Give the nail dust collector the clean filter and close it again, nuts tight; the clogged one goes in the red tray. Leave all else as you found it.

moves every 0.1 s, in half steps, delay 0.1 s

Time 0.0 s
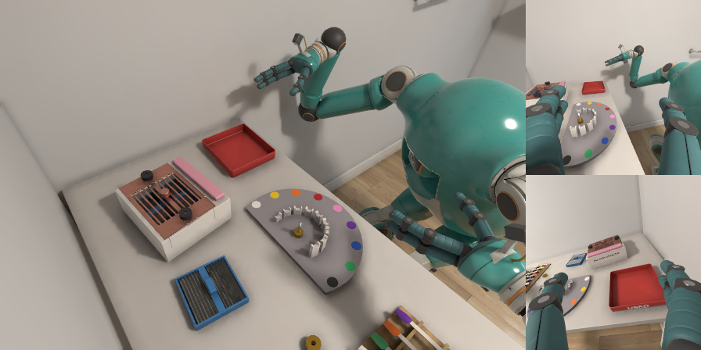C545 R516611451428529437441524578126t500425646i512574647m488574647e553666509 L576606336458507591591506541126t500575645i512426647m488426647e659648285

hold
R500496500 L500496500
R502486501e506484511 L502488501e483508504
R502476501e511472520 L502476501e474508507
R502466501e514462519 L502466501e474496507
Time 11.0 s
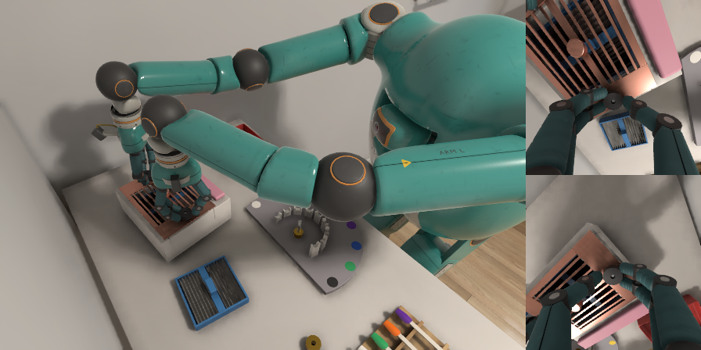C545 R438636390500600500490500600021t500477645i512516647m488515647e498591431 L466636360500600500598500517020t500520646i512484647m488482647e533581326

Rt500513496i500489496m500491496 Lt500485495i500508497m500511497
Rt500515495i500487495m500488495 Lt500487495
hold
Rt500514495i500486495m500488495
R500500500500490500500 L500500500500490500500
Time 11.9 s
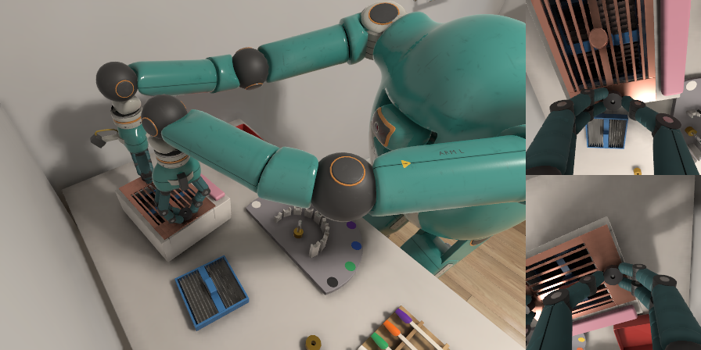C545 R438636390500600500440500580018t500480644i512515647m488514646e498590432 L466636360500600499574501567018t500519645i512485646m488483647e533581326

R502500501500388500500 L497498501501390498500
R502500501500388500500e495488511 L499498502500390500500t500486495i500509497m500512496
R502500501501390498500 L499498502500390500500t500484494i500510496m500513495
R504500502501390498500 L497500501500390500500i500511496
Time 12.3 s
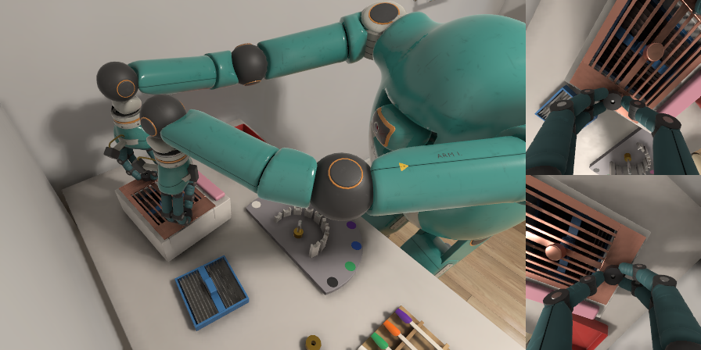C545 R438636390500600500400500510018t500480644i512516647m488514646e497588434 L466636360500600500502500600017t500518645i512485646m488483647e533582328

R503500503500390500500 L497500501500388500500
R503500503500388500500 L497498501500388500500m500514495
R501500503501388498500 L498498499500390500500e501512503
R501500503501390498500 L498498499500390500500
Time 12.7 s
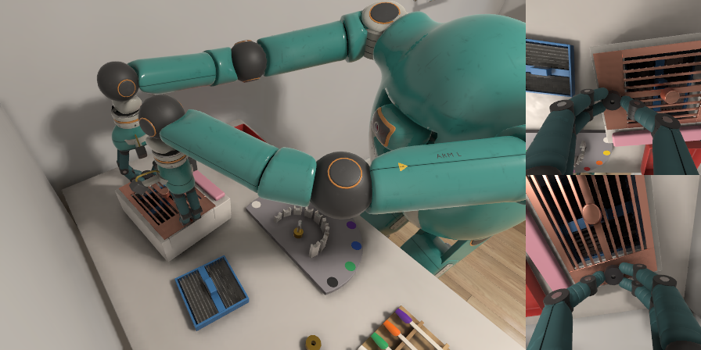C545 R438636390500600500426499433018t500480644i512516647m488514646e497587435 L466636360501600500428501569017t500518645i512485646m488483647e533584329

R500500504501390498500 L498498499500390500500
R500500504503390499500 L498498499500390500500
R500500504502390501500 L498498499500388500500
R500500504500390500500e499488508 L498500499500388500500
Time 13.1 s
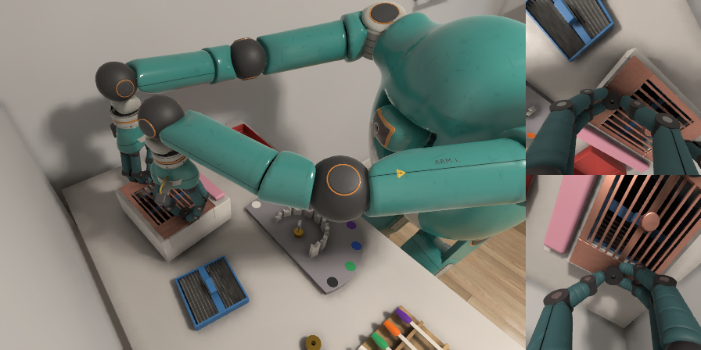C545 R438636390500600500488500401018t500480644i512516647m488514646e497586435 L466636360501600500400501504017t500518645i512485646m488482647e533585329

R500500506500390500500 L498498499500390500500
R498500504503390499500 L500498500500390500500
R498500504503388499500 L500498500500388500500e503514503
R498500504500388500500 L500498500500388500500
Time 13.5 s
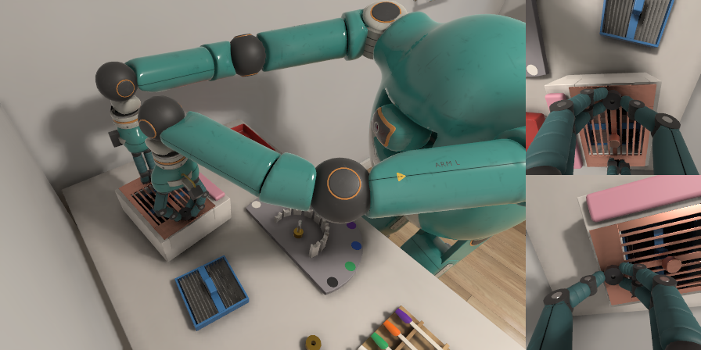C545 R438636389500600500572500431018t500480645i512516647m488514646e496583435 L466636360501600501437501422017t500518645i512484646m488483647e534587330

R498500504500390500500 L499500502500390500500
R498500504500390500500t500509497i500489496m500492497 L499500502498390499500t500490496i500509497m500510496
R498502504500390500500t500503499i500497499m500498499 L499498502500390500500t500497499i500502499m500503499
R497500503500400500500t500499500i500501500m500501500 L498498499500400500500t500501500i500499500m500499500
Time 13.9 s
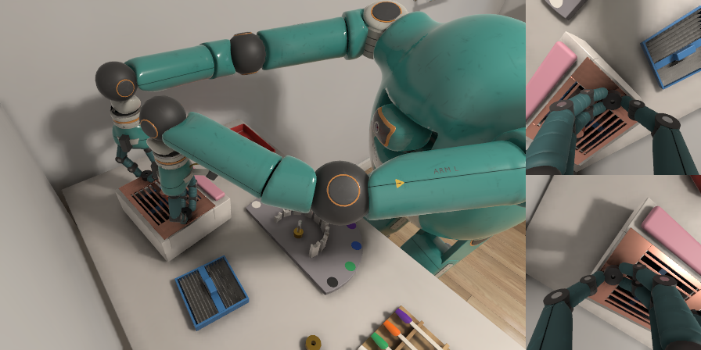C545 R438636390500600500600500506019t500480645i512516647m488515646e496583436 L466636360500600500514500401018t500519645i512485646m488483647e534589331

R497500503500440500500t500498500i500502500m500502500 L498500499500438500500t500502500i500497500m500497500
R499502502t500497500i500503500m500503500 L498500499t500502500i500496500m500496500
R499502502t500496500i500504500m500504500 Lt500503500i500495500m500495500
R499500502500500500500 Lt500505500i500493500m500495500
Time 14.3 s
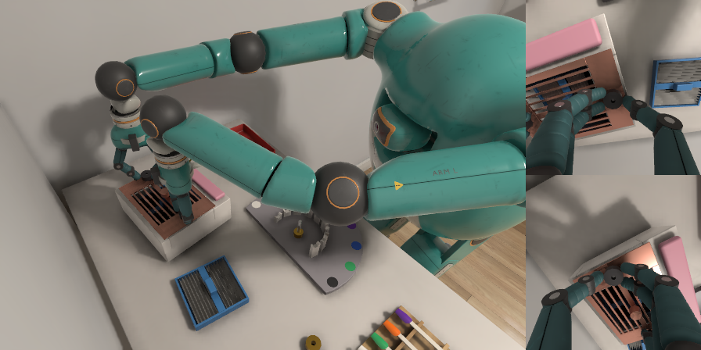C545 R438636390500600500595500532024t500477645i512519647m488518646e496582436 L466636360500600500540500408024t500521646i512481646m488480647e534589331

R500500500t500500499i500502500 Lt500503500i500495500
Rt500501500i500504500m500504500
R501500498500518500500 L500500500500518500500
R500500500502560501500t500500501 L500500500500560500500
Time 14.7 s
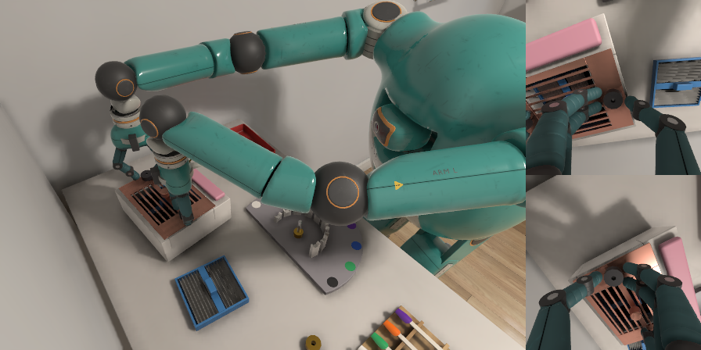C545 R438636390500600500596500528029t500476645i512523647m488522646e496582436 L466636360500600500535500406032t500525646i512476647m488476647e534589331

R499500502502594501500t500499501i500501499 L500500500500594500500
R499500502500608500500m500501500e498500504 L500500500500608500500e499496497
R502500501500610500500 L498500499499610502500
R502498501500612500500 L499500502499612502500
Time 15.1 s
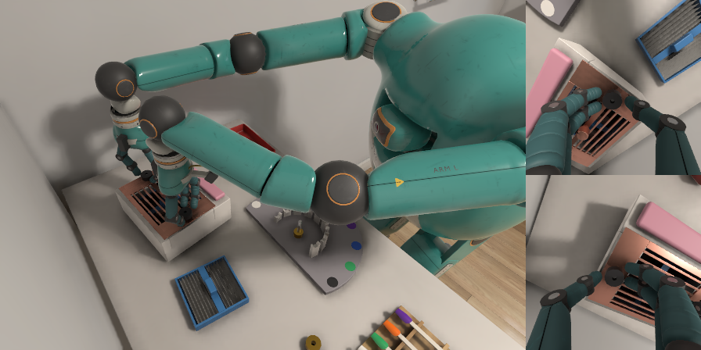C545 R438636390500600500589500455031t500475645i512524646m488524646e496583436 L466636360500600500462500408032t500525646i512476647m488476647e534588330

R500498500499612502500 L499498502499612502500
R500500500500610500500 L499500502500610500500
R502500501500610500500 L500500500500610500500
R502500501500612500500 L500498500500612500500
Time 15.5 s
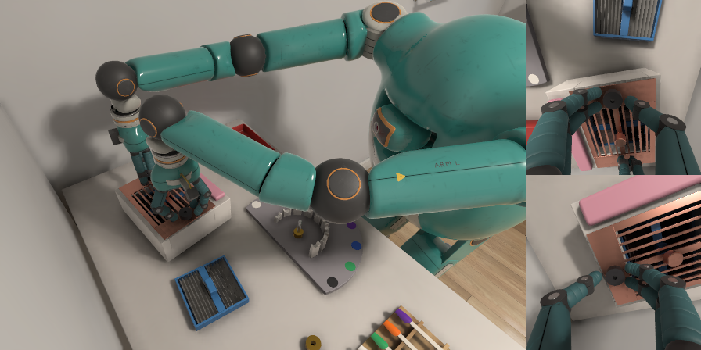C545 R438636390500600500527500404032t500475646i512524646m488524646e496585436 L466636360500600500406500466032t500525646i512476647m488476647e533585329

R502500501500612500500 L499500502500612500500
R501500498500610500500 L499500502500610500500
R501500498500610500500e501502498 L501500503499610502500e501500498
R500500500500612500500 L502500501499612502500
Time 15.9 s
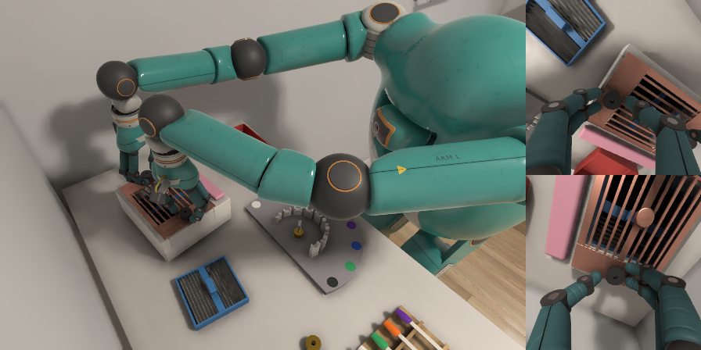C545 R438636390500600500447500415032t500475646i512524646m488524646e497586435 L466636360500600500411500546032t500525646i512476647m488476647e533584329

R500498500500612500500 L502500501500612500500
R503500499500610500500 L502500501500610500500
R500500500500610500500 L502500501500610500500
R501500498500612500500 L500500500500612500500
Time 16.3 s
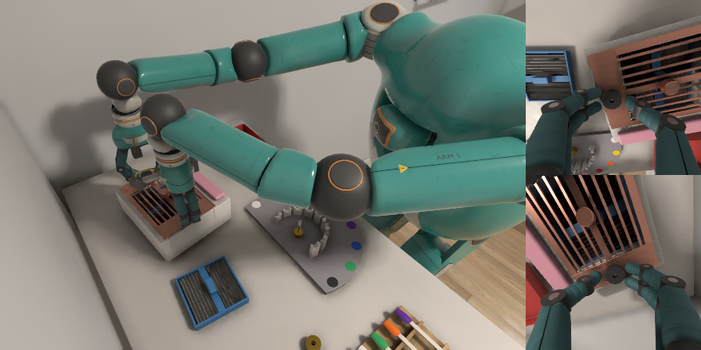C545 R438636390500600500402500482032t500475646i512524646m488524646e497588435 L466636361500600499474501597032t500525646i512476647m488476647e533583328

R501500498500612500500 L500500500500612500500
R501500498500610500500 L502500501500610500500
R498500499500610500500e502502496 L502500501500610500500e500502494
R498500499502612501500 L501500498502610501500
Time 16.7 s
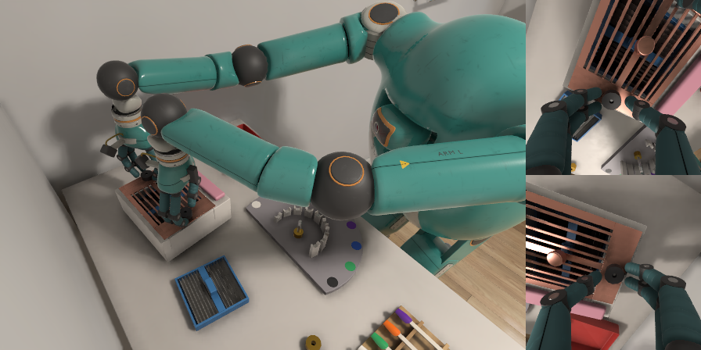C545 R438636390500600500420501560032t500475646i512524646m488524646e498589433 L466636361500600499554501584032t500525646i512476647m488476647e533581327

R498498499502612501500t500505500i500496500m500495500 L501500498500612500500t500494500i500505500m500505500
R499498497500610500500 L501498498499612502500
R500500500500594500500t500505500i500496500 L500500500500594500500t500494500i500505500m500505500
R500502500500552500500t500505500i500496500m500495500 L500500500500552500500t500494500i500505500m500505500
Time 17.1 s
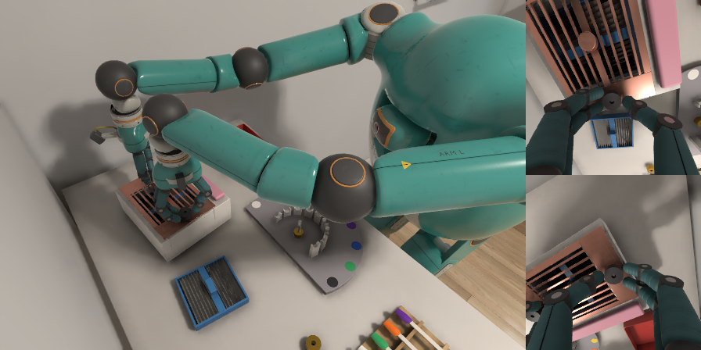C545 R438636389500600500486500599024t500479646i512521646m488520646e498590431 L467636360500600500598500522023t500520646i512480647m488480647e533581326

Rt500500499i500496500m500495500 Lt500499500i500505500m500505500
R499500502t500499499i500496500 Li500505500m500501499
Rt500499500i500496501m500501500 Lt500495499i500501500m500503499
Ri500496500m500501500 Lt500488496i500505498m500507497
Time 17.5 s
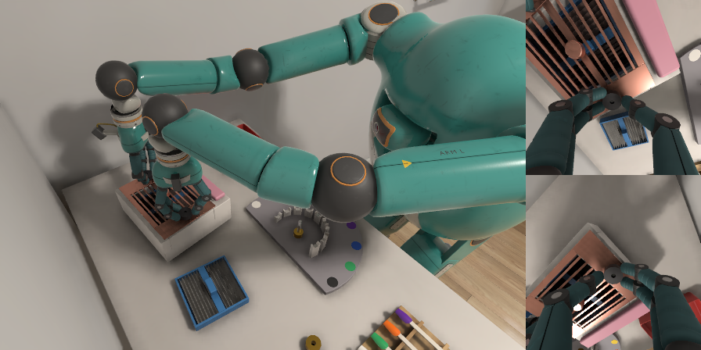C545 R438636390500600500492500600022t500478645i512517647m488517647e498591431 L467636361500600500599500515021t500520646i512483647m488481647e533580326

Ri500495500 Lt500483493i500509496m500512496
Rt500505499i500497499m500496499 Lt500481492i500512495m500514495
Rt500510496i500493497m500491497
Rt500515494i500490495m500488496 Lt500483493
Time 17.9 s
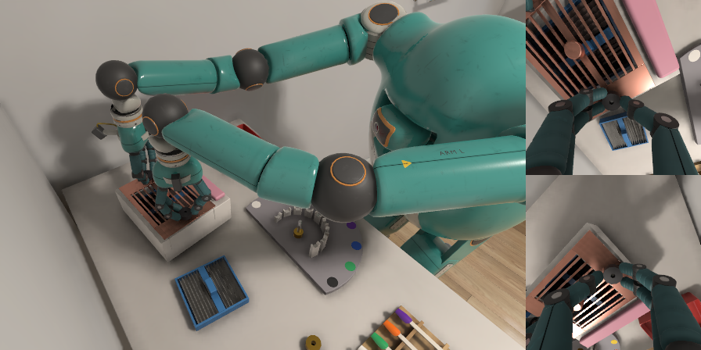C545 R438636390500600500492500600019t500479645i512516647m488516646e498591431 L467636361500600500599500515017t500517646i512484646m488481647e533581326

Ri500490496
R500500500500486500500t500511496i500491497m500491497 L500500500500486500500
R500500500500446500500 L500500500500446500500
R500500500500408500500 L500500500500408500500
R502500501500392500500 L500500500501392498500e501508507
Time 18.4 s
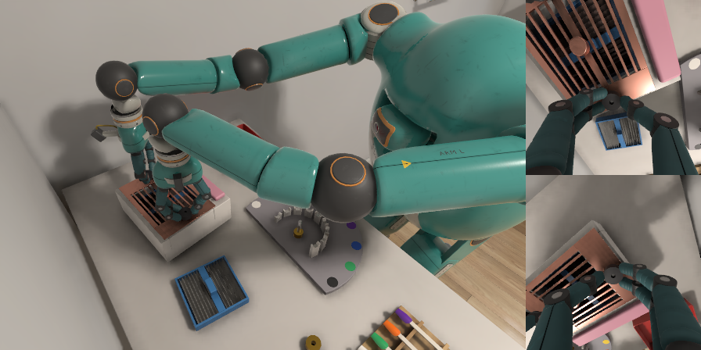C545 R438636390500600500475500597019t500479645i512516646m488515646e498591432 L467636361500600500595501532017t500517646i512484646m488481647e533581326

R502500501500390500500 L500500500501388498500
R502500501500388500500 L500500500500388500500
R502500501500388500500e495488511 L501500498500388500500
R502500501500388500500t500512496i500489496 L501500498501390498500
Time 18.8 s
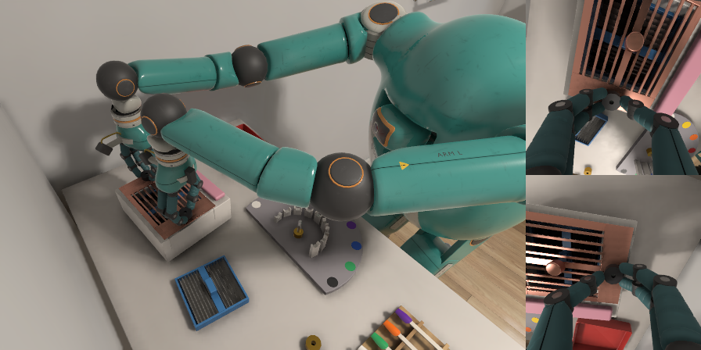C545 R438636390500600500408500539019t500480645i512516647m488515646e497588434 L466636361500600500531501595017t500517646i512484646m488481647e533582327

R502500501501390498500t500514495i500488495m500490496 L503500499501390498500
R504500502501390498500t500515494i500486495m500488496 L502500501500388500500
R503500503501388498500 L502500501500388500500e500512504
R503500503500388500500 L502500501501388498500
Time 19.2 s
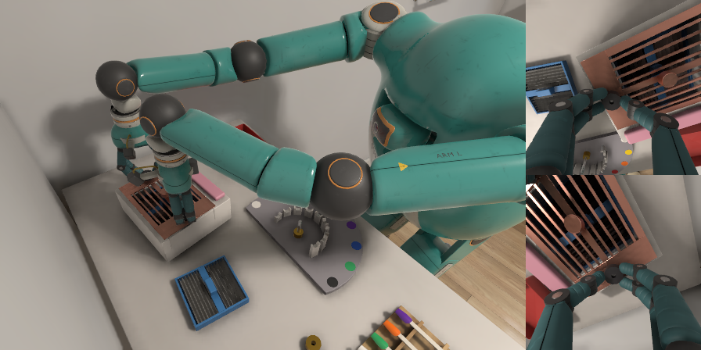C545 R438636390500600500409500459018t500480645i512516647m488515646e497587435 L466636360500600500451500587017t500517646i512484646m488481647e533583328

R501500503501390498500 L504500502501390498500
R501500503501390498500 L504498502500390500500
R503500503501388498500 L504498502500390500500
R503500503500388500500 L503500503501388498500
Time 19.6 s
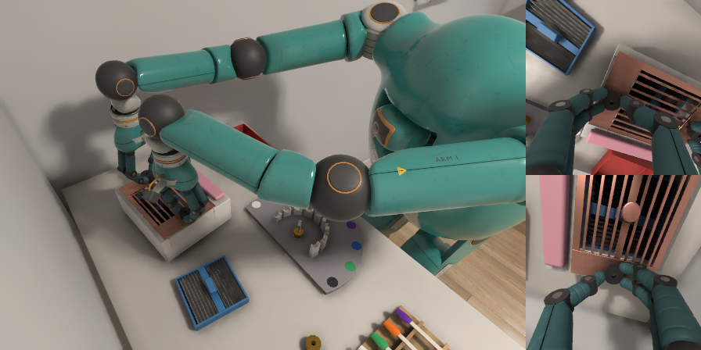C545 R438636390500600500459500409018t500480645i512516647m488516646e497586435 L466636360500600500406500533017t500517646i512484646m488481647e533584329

R501500503500388500500 L503500503501388498500e502512505
R500500504503390499500 L503498503502390501500
R500500504503390499500e499488502 L503498503502390501500
R500500504501388498500 L502500505500390500500
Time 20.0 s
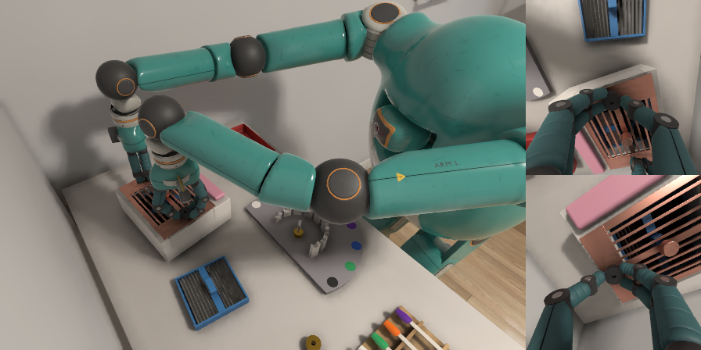C545 R438635390500600500549500413018t500480645i512516647m488516646e496584436 L466636360500600500417500444017t500517646i512484646m488481647e534587329

R500500504500388500500 L500500504501390498500
R500502504500390500500 L500498504503388499500
R500502504502390501500t500510497i500491497m500492497 L500498504500388500500t500489496i500507498m500509497e503514508
R500500504502390501500t500503499i500498499m500498499 L500500504500390500500t500497499i500502499m500502499
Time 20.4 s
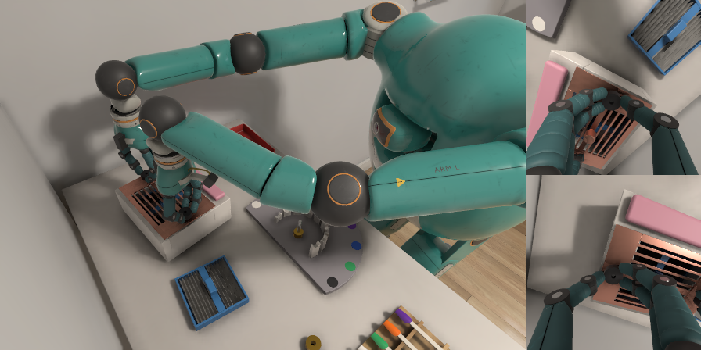C545 R438635389500600499597500477018t500480645i512515647m488515646e496583436 L467636360500600500486500401017t500517646i512484646m488481647e534589330

R498500504500402500500t500499500i500501500m500501500 L498500504500404500500t500501500i500499500m500499500
R498502504500444500500t500498499i500503500m500503500 L498500504500444500500t500502500i500497500m500497500
R498502504502482501500t500497500i500504500m500504500 Lt500503500i500496500m500496500
Rt500496500i500506500m500507500 L499500502t500506499i500494500m500495500
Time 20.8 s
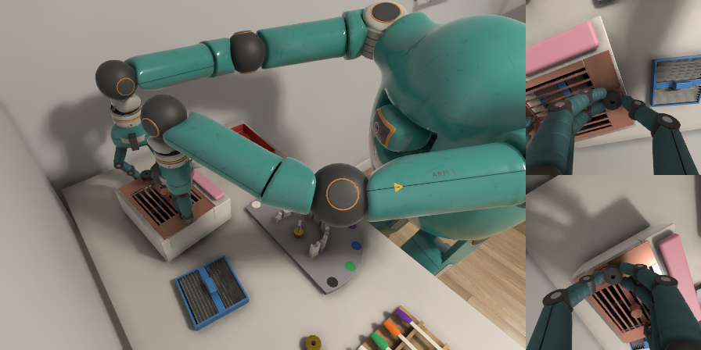C545 R438635390500600500595500532023t500477645i512517647m488517646e496582437 L466636360500600500540500408022t500520646i512482646m488480647e534590331

Rt500496500i500506500m500507500 L500500500500500500500t500506499m500497500
Rt500499500m500505500 Lt500504499
Rm500502500 Lt500501500
hold
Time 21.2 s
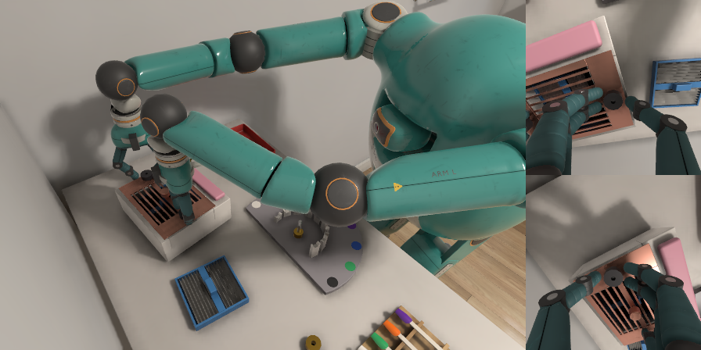C545 R438636390500600500595500533032t500474645i512524647m488524646e496582437 L466636360500600500540500408032t500526645i512477646m488476647e534590331

R501500498500502500500
R500500500500532500500 L500500500500532500500
R500500500500576500500 L500500500500578500500
R499500502500604500500e500498500 L498500499500604500500
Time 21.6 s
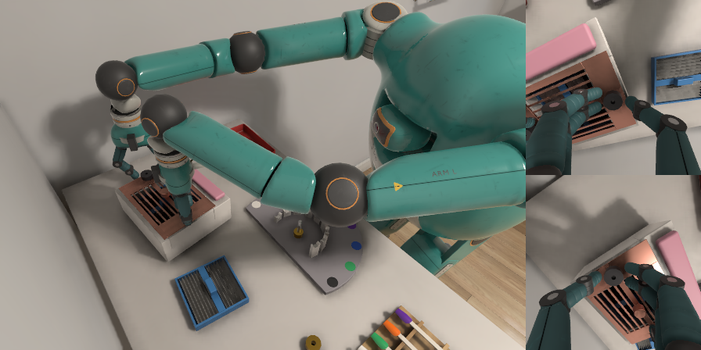C545 R438635390500600500600500506032t500475645i512524647m488524646e496583436 L466636360500600500514500401032t500525645i512476646m488476647e534589330

R499500502500610500500 L498500499500610500500
R499498502500612500500 L499500502500610500500
R502500501500612500500 L499500502502612501500
R502500501500612500500 L500500500500612500500
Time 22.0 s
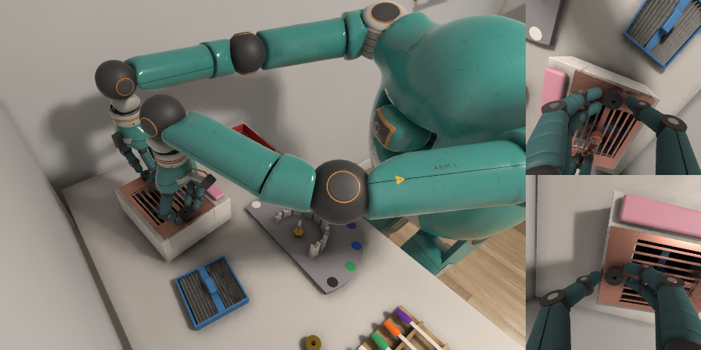C545 R438635390500600500572500431032t500475645i512524647m488524646e496583436 L466636360501600500437501423032t500525645i512476646m488476647e533586329

R502502501500610500500 L498500499499610502500
R500500500500610500500 L497498501499610502500e500496500
R500500500500612500500 L499498502500612500500
R502500501500612500500 L501500503500612500500
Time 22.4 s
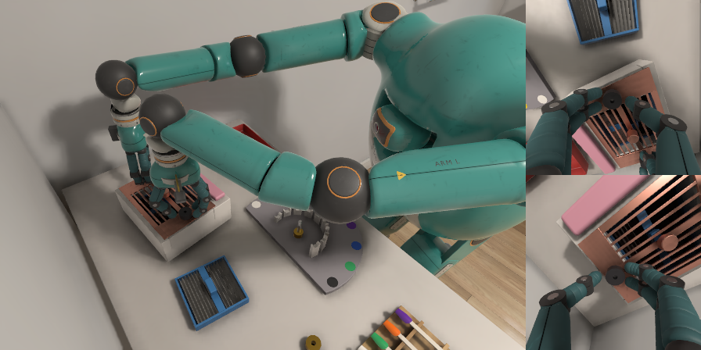C545 R438635390500600500498500400032t500475645i512524647m488524646e496585436 L466636360500600500400500494032t500525645i512476646m488476647e533585329

R503500499500610500500 L502500501500610500500
R501500498500610500500e500502500 L502502501500610500500
R501500498502610501500 L500500500500612500500
R500498500502612501500 L500500500499612502500
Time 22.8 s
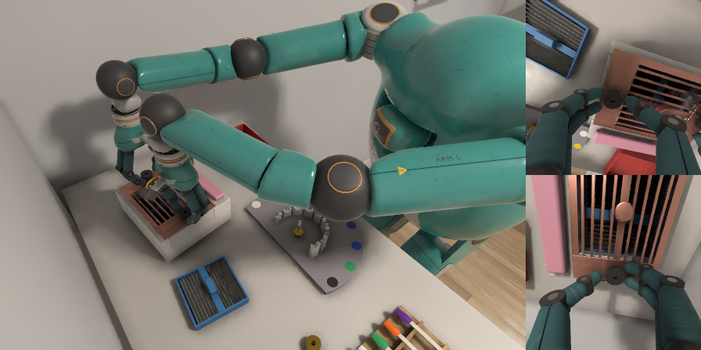C545 R438635390500600500425500434032t500475645i512524647m488524646e497586435 L466636361501600500428501570032t500525645i512476646m488476647e533583328

R501500498499612502500 L502498501499610502500
R501500498499612502500 L502500501500610500500
R501500498500610500500 L501500503500612500500
R500500500500610500500 L500500500500612500500e501500498
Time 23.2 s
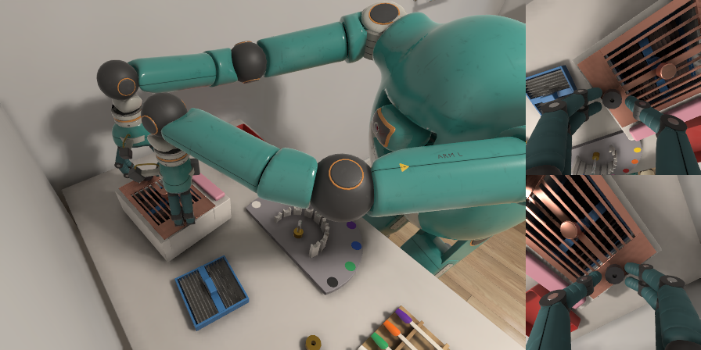C545 R438635390500600500401500511032t500475645i512524647m488524646e497588434 L466636361500600499503501600032t500525645i512476646m488476647e533582327

R498502499500612500500 L501500498500610500500
R498500499500612500500 L503502499500610500500
R499500497500610500500i500498500m500499500 L501500498500612500500t500498500i500501500m500502500
R499500497500610500500t500504500i500495500m500495500e504502495 L501500498500612500500t500495500i500504500m500505500
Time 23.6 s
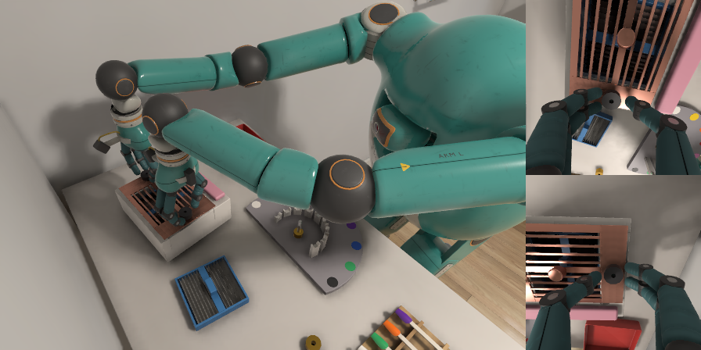C545 R438636390500600500441500580032t500475645i512524647m488524646e498590432 L467636361500600500576500565031t500525645i512477646m488476647e533581326

R500500500500610500500 L500500500500610500500
R499498502500578500500t500504500i500495500m500495500 L500500500500578500500t500495500i500504500m500505500
R500500500500534500500t500504500i500495500m500495500 L500500500500534500500t500495500i500504500m500505500
Rt500499500i500495500m500495500 Lt500495500i500504500m500505500
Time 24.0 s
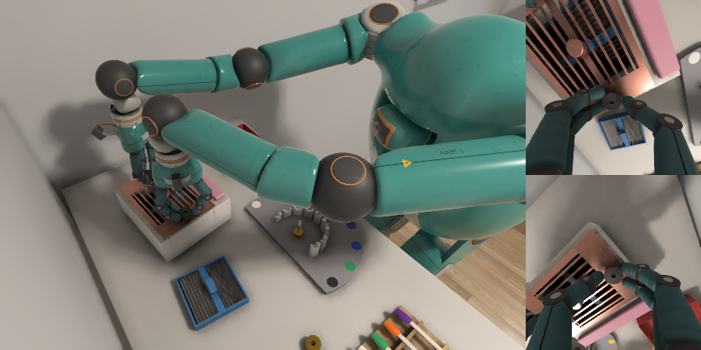C545 R438635390500600500492500600023t500479645i512518647m488519647e498590432 L467636360500600500599500515022t500520646i512481646m488481647e533580325

Ri500495500m500495500 Lt500501500m500500499
Rt500504499i500497499m500498499 Lt500495498i500503499m500504498
Rt500511497i500493497m500494497 Lt500489495i500507497m500509496
Rt500517494i500489495m500489495 Lt500483493i500511496m500514496
Ri500488495m500488495 Li500511496m500513496
